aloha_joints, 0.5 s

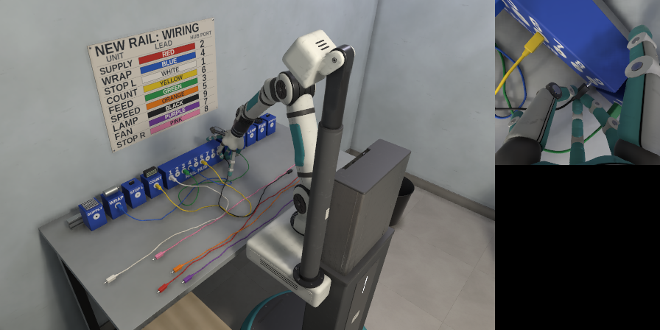R joints 19 21 112 31 31 58, 622 -126 54, 40 13 -91, -16 -96 -21, 11, tips 0 -13 147, 104 -34 136, 7 11 147, -8 11 146, -104 -34 137. Torso joints 543. Base. Camera -408 812 969, 57 -60 -57, -72 -69 1
[0.335, 0.363, 1.949, 0.534, 0.534, 1.020, 0.07, 0.000, -0.013, 0.147, 0.104, -0.034, 0.136, 0.007, 0.011, 0.147, -0.008, 0.011, 0.146, -0.104, -0.034, 0.137, 0.543, 0.000, 0.000, 0.000]

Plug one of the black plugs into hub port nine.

[0.332, 0.372, 1.912, 0.493, 0.569, 1.066, 0.00, 0.000, -0.011, 0.145, 0.106, -0.034, 0.135, 0.006, 0.008, 0.145, -0.007, 0.011, 0.146, -0.105, -0.035, 0.135, 0.543, 0.000, 0.000, 0.000]
